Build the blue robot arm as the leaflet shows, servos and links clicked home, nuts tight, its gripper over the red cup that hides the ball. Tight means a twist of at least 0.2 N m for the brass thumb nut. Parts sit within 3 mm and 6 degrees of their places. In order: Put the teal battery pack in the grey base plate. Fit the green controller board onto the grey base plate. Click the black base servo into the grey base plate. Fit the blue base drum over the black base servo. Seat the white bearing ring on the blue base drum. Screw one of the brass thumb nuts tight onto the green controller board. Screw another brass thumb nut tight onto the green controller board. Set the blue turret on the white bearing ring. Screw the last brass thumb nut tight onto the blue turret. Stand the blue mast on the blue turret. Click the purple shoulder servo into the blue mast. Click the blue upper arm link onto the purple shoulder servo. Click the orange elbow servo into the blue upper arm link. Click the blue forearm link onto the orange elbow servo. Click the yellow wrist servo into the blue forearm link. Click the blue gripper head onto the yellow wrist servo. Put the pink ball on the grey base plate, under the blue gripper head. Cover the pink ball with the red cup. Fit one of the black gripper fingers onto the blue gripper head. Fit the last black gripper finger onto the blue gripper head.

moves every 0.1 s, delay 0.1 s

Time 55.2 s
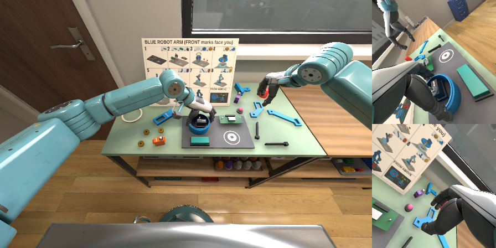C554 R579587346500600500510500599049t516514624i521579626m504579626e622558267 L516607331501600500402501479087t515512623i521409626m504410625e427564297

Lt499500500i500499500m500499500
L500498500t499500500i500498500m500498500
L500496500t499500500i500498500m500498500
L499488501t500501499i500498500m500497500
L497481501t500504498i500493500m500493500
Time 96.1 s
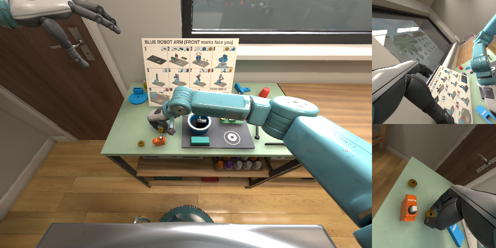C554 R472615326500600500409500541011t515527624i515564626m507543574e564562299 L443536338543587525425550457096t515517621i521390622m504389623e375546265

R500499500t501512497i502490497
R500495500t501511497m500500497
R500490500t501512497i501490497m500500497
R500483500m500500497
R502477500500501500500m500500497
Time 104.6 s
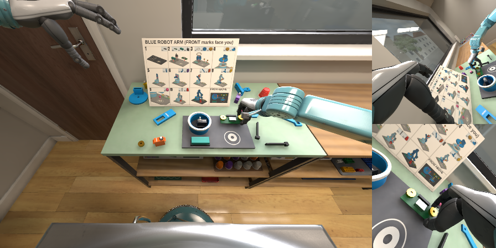C554 R565607335500600500500500600019t516525624i516575626m506544574e624553266 L443536338543586525425550457096t515517621i521390622m504389623e375546265

R507500527i499492499
R481500521i500498500
R466500504e482505523
R473500483
R491500473t511507500
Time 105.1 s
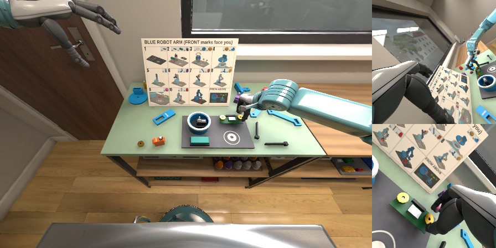C554 R558607340500600500500500600020t512521625i515569626m506544574e619555273 L443536338543587525425550457096t515517621i521390622m504389623e375546265

R519501480t505504500
R534501494t501501500
R527501514t499500500i499494499
R506500527i500493499
R480500521i500498499
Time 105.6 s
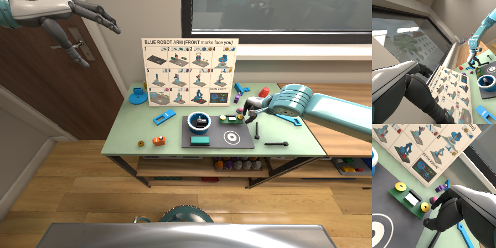C554 R567608341500600500500500600016t516525624i515569626m506544574e622554268 L443536338543587525425550457096t515517621i521390622m504389623e375546265

R465500506i500500499e481505524
R471499499i500501500
Rt511508500
Rt507509499
Rt503504499
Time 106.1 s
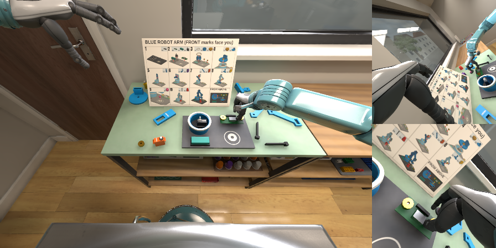C554 R558608343500600500500500600018t515523624i515569625m506544574e617555275 L443537338543587525425550457096t515517621i521390622m504389623e375546265

R500500497t502503500
R501500485
R506500473500501500500t501502500
R521501478t501500500
R533502494500500500500t499499500
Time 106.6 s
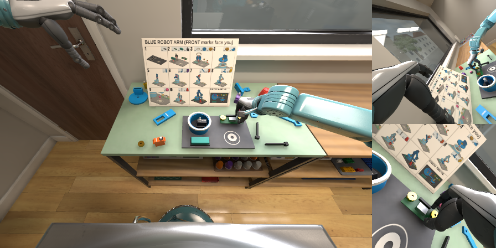C554 R561607335499600501500499600018t517526624i516575626m506544574e622555269 L443537338543586525425550457096t515517621i521390622m504389623e375546265

R528502515499500499500t499498500i499493499
R507500527i500492499
R480499522t499499500i500498500
R466500505e483505523
R474499484
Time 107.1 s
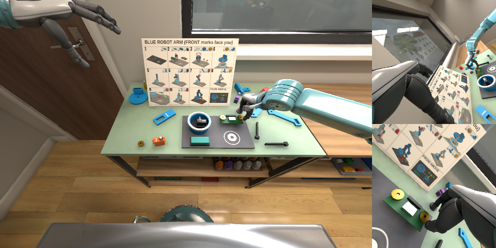C554 R561608342500600499500501600023t507518624i515569625m506544574e619555273 L443536338543587525425550457096t515517621i521390622m504389623e375546265

R492499473t510508500
R519501479
R533502494t501501500
R528502514i499494499
R507500527i499492499
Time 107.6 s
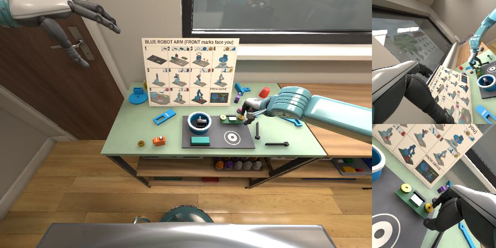C554 R567608337500600500500500600017t516525624i515570626m506544574e624553266 L443536338543586525425550457096t515517621i521390622m504389623e375546266

R480499521i500498500
R465500504e482505523
R473500484i500501500
R492499474t510507500
R519501479
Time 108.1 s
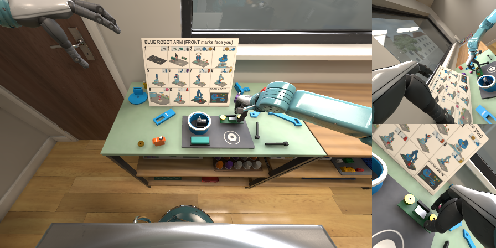C554 R559607337500600500500500600018t515523624i515571626m506544574e620555271 L443536338543586525425550457096t515517621i521390622m504389623e375546265

R533501494t500501500
R528502514i500494499
R507500527i500493499
R480500521i500498500
R465500504e482505523
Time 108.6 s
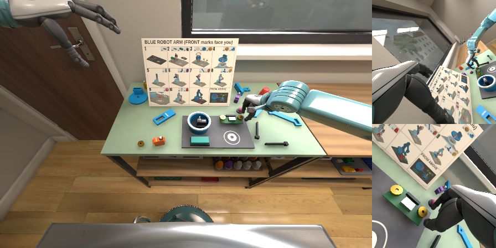C554 R565608343500600499500501600018t511523624i515569625m506544574e621554270 L443536338543587525425550457096t515517621i521390622m504389623e375546265

R473499483
R492499473t511507500
R519501480
R533502494t501501500i500498499
R528502514t499500500i499494499
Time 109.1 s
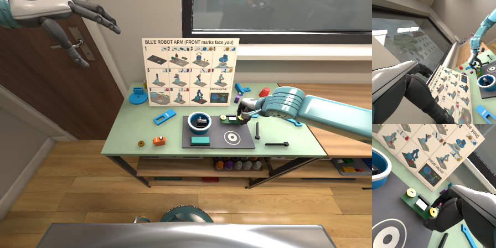C554 R565608335500600500500500600019t516525624i515574626m506544574e624553266 L443536338543586525425550457096t515517621i521390622m504389623e375546265

R507500526i500493499
R480499521i500498500
R465500504e482505523
R473499484i500501500
R492499474t510508500
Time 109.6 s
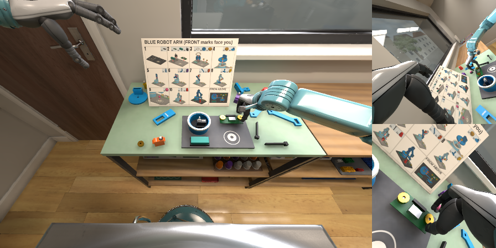C554 R558607340500600500500500600020t512521625i515569625m506544574e619555273 L443536338543587525425550457096t515517621i521390622m504389623e375546265

R519501480t504504500
R534502494t501501500
R527502514t499500500i499494499
R506500526i500493499
R481499521i500498500
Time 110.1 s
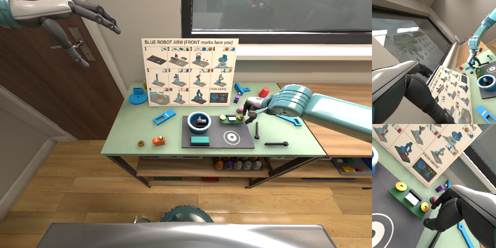C554 R567608341500600500500500600016t515525624i515569625m506544574e622554268 L443536338543587525425550457096t515517621i521390622m504389623e375546265

R467500506500498500500e483505522
R477500491501488500500e498499504
R495500486501479501500t511507500e512493486
R508502490502477501500t508508499
R509502496504480501500t502503500
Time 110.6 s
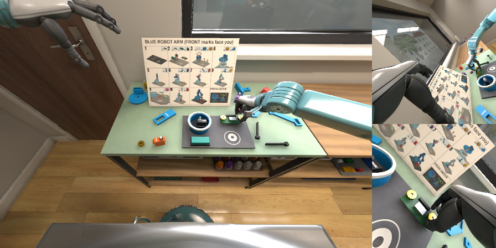C554 R561608339500600501476499597017t516525624i515569625m506544574e623552268 L443536338543586525425550457096t515517621i521390622m504389623e375546265

R506502499503488501500t499500500
hold
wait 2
Rt500502500i500497500
Rt500504500i500495500
Rt500504500i500495500
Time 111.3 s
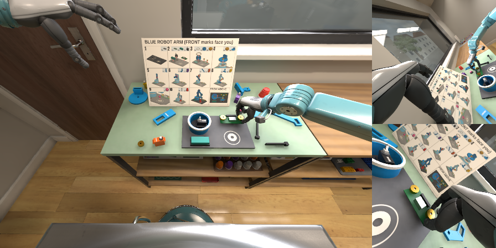C554 R562608339499600504466496594015t516526624i515568626m506544574e625552265 L443536338543587525425550457096t515517621i521390622m504389623e375546265

Rt499504500i500494500
Rt500505499i501493498
Rt501519494i503480493m500500497
Rt503531487i505470486
R500500500t503534485i506467484m500500497
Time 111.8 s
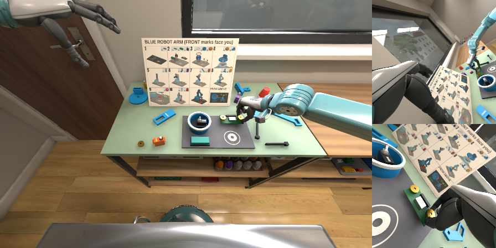C554 R562608339499600503466496594008t516530624i516563625m506544572e625552265 L443536338543587525425550457096t515517621i521390622m504389623e375546265

Ri506466483m500500497
Rt505533486m500500497
Rm500500497
Rt506533485i506467484m500500497
hold
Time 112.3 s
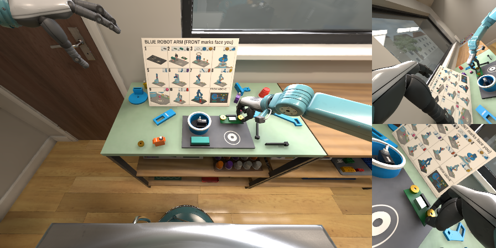C554 R562608339499600503466496594008t514530624i516563625m506544567e625552265 L443536338543587525425550457096t515517621i521390622m504389623e375546265

R500500500500501500500m500500497
R500500500500507500500
R499500500500514500500m500500497
R499500500500518500500
R499500500500518500500
R500500500500518500500t507533485m500501499
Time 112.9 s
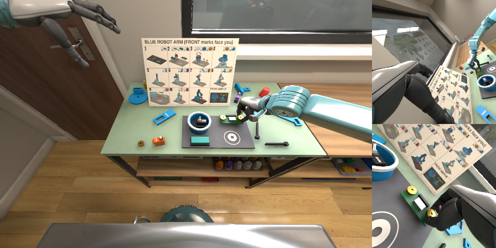C554 R562608339499600504486496599008t514530624i516563625m506544563e623554267 L443536338543587525425550457096t515517621i521390622m504389623e375546265

R500500500500518500500
R499500500500518500500
R499500500500518500500
R499500500500518499500e489503513
R499500500500518499500
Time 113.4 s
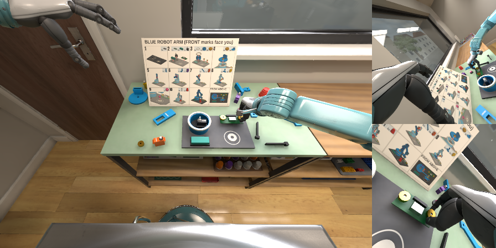C554 R562608339500600504519496598008t513531624i516563625m506545563e618557273 L443536338543587525425550457096t515517621i521390622m504389623e375546265

R499500501500518500500
R499500501500518500500t510533485i506468484
R500500500500518500500
R500500500500517500500
R499500500500511500500
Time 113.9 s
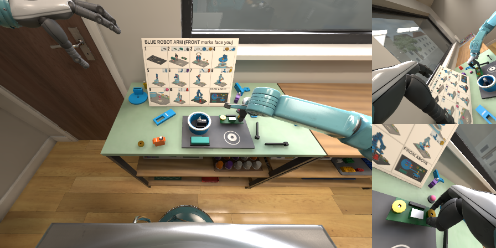C554 R562609339501600504549496587008t511531624i516563625m506545563e612560279 L443536338543587525425550457096t515517621i521390622m504389623e375546265

hold
Rt512533485i506468485
hold
Rt510526491i504475490
R500500500499501500500t503509498i501491498
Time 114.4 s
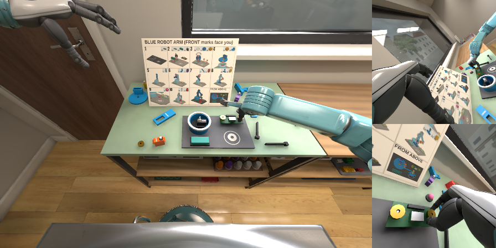C554 R562609339502600503555496584008t512531624i516563625m506545563e611561279 L443536338543587525425550457096t515517621i521390622m504389623e375546265

Rt500499500i499500500
Rt499499500i499501500
R500500500500499500500t500498500i500501500
R501500500500497500500t500498500i500502500
R501500499500494500500t501495500i500504500m500500502
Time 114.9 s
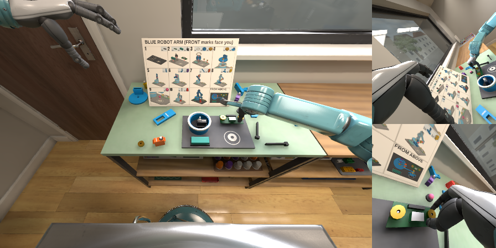C554 R562609339502600503554497584012t511528624i516566626m506545563e611561279 L443536338543587525425550457096t515517621i521390622m504389623e375546265

R501500499500493500500t503496500i500504499m500499506
R501500499500493500500i500502499m500498507
R501500500t503500500m500499507
R500500500500498500500m500500505
Rm500500502
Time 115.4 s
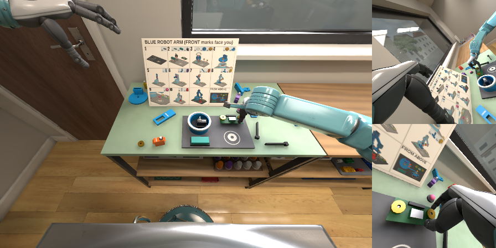C554 R562609339501600503546497589017t514524624i516569625m506543571e613560277 L443536338543586525425550457096t515517621i521390622m504389623e375546265

Ri500500501m500500502
R500500500500498500500
R499499500499487500500
R497498501498475500500m500501501e515488488
R496497501498469501500
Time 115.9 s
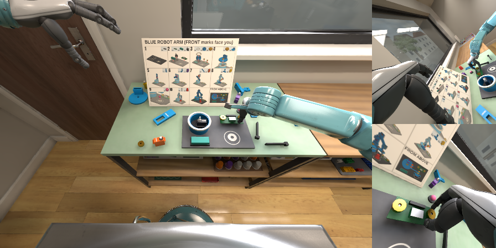C554 R562608339501600502534498594017t515524624i516570626m507543573e616558275 L443536338543586525425550457096t515517621i521390622m504389623e375546265

R496498499498470501500
R496499492499481501500
R498499486
R514500490
R530501499i500496499
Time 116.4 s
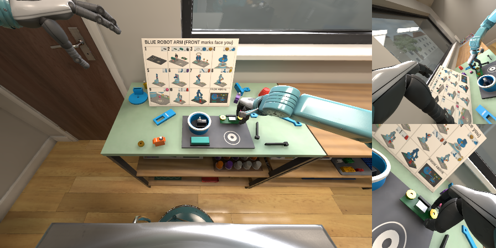C554 R560607335500600500500500600020t515524624i515575626m507544574e622555268 L443537338543586525425550457096t515517621i521390622m504389623e375546265

R526502514i499492498
R507501526
R480500522500500500500i500499500e484503524
R465499505
R474499484
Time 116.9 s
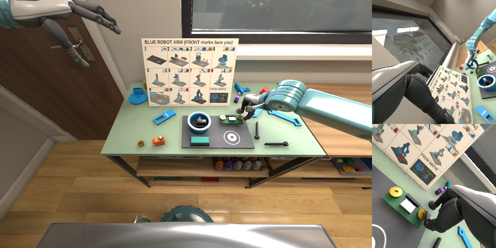C554 R564608343501600500500500600019t507522624i515569625m507544574e619554272 L443536338543587525425550457096t515517621i521390622m504389623e375546265

R490500471t513504501
R517502479t510504501
R533501495t502501500
R530502515
R509502526i499494499
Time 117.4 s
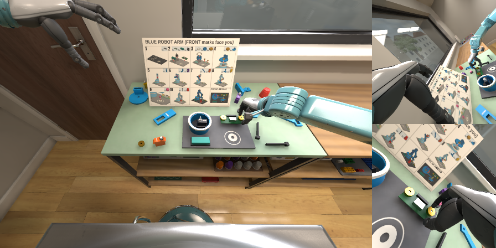C554 R567608336500600500500500600018t517525624i515571626m507544574e624553266 L443536338543586525425550457096t515517621i521390622m504389623e375546265

R480500521t499500500i500499500
R465499504e482505523
R474499484
R490500472t513504501
R517501480t509504500
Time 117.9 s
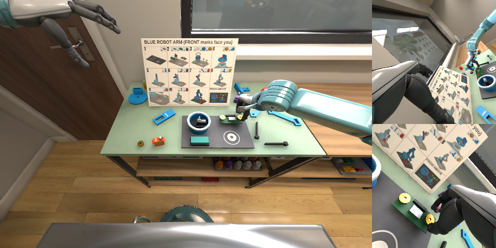C554 R559608338500600500500500600019t512523624i515569625m507544574e620555271 L443536338543587525425550457096t515517621i521390622m504389623e375546265

R533501495t502501500
R530502515t499500500
R508502526i499494499
R480499521i500498500
R466499506500498500500e483504522
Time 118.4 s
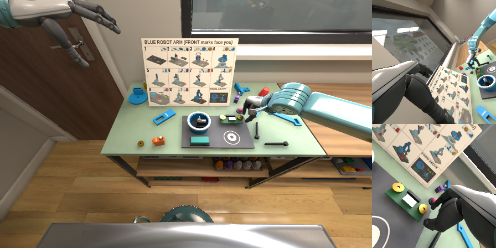C554 R566608342500600500500500600017t515524624i515569625m507544574e621555270 L443536338543587525425550457096t515517621i521390622m504389623e375546265

R478499492501488500500i500501500
R494500485501478501500t513505501
R505502489502477501500t514507500
R508503496503481501500t505504500
R506502500503489501500t500501500
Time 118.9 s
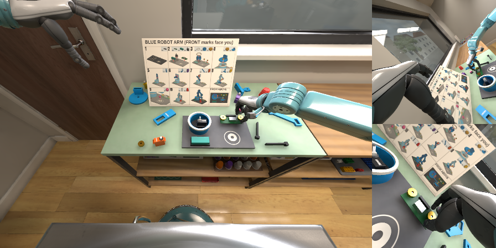C554 R562608339500600502473498596017t517525624i515570625m507544574e624553266 L443536338543586525425550457096t515517621i521390622m504389623e375546265

Rt498499500
R500500500500499500500t498499500
R500500500
hold
Rt500503500i500497500
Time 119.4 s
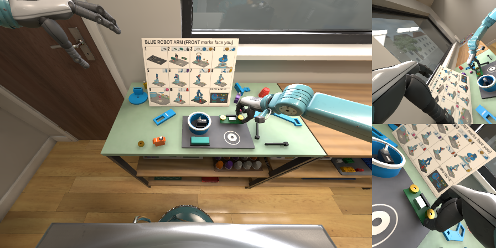C554 R562609339499600504466496594017t516525624i515570625m507544574e625553265 L443536338543587525425550457096t515517621i521390622m504389623e375546265

Rt500505500i500495500
hold
Rt499500500i500495500
Ri500495500
R500500500t500502500i500499500
Rt501516496i502487496m500500498
Rt502529490i504475490m500500497
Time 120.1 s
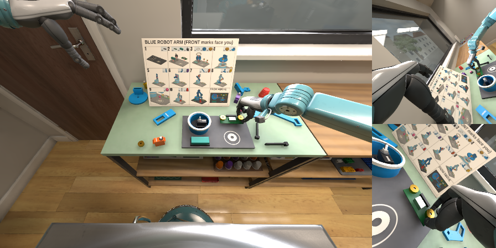C554 R562609339499600504466496594010t516528625i515563626m507544574e625553265 L443536338543587525425550457096t515517621i521390622m504389623e375546265

Rt504536484i506467483m500500497
Rt503534485m500500497
Rt503535484i507466483m500500497
Rm500500497
Rm500500497
R500500500500501500500
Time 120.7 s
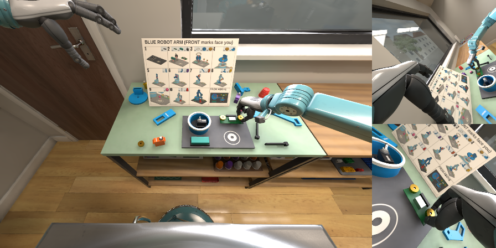C554 R563609339499600503466496594008t516530624i515562625m507544568e625553265 L443536338543587525425550457096t515517621i521390622m504389623e375546265

R499500500500506500500m500500497
R499500500500513500500
R499500500500516500500m500500497
R499500500500516500500
R500500500500517500500
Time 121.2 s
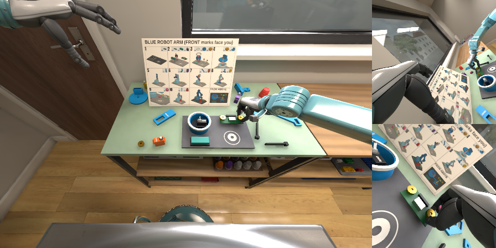C554 R562609339500600503484497599008t513530624i515562625m507544564e623555267 L443536338543587525425550457096t515517621i521390622m504389623e375546265

R500500500500517500500
R500500500500517500500t509534485m500501499e493502510
R501500500500516500500
R501500500500516500500t513534485i506467484
R501500500500517499500
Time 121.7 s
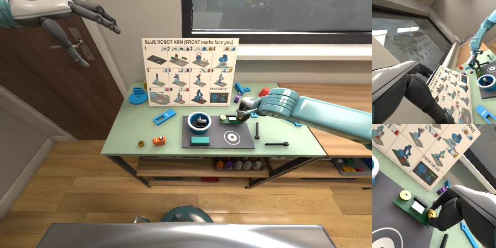C554 R562609339500600504514496599007t508531623i516562625m507545563e619557272 L443536338543587525425550457096t515517621i521390622m504389623e375546265

R501500500500517499500
R500500500500517500500t515535484
R500500500500517500500
R500500500499517500500
R500500500499517500500t517535484i505468484
